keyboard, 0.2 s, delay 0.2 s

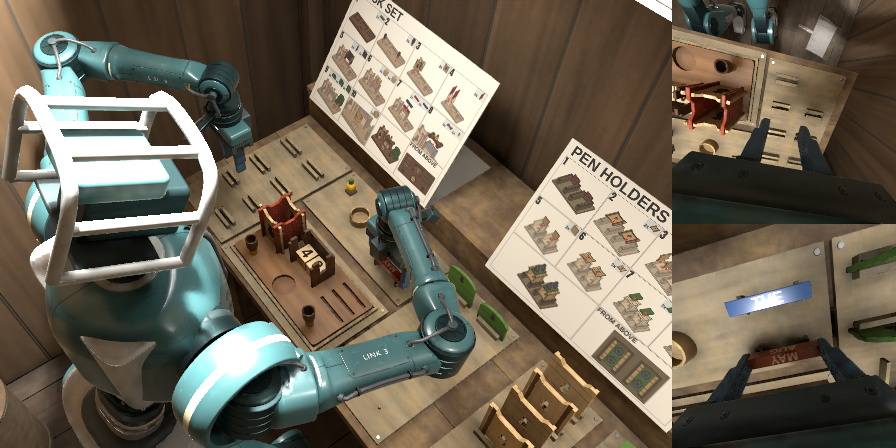R 105 1163 761, 0 100 0, 59 0 -81, 89. L -217 1027 939, 0 100 0, -59 0 81, 39. Base. Camera 1191, 0 80 60, 100 1 0

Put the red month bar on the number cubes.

R> a4 r23 e7 x10
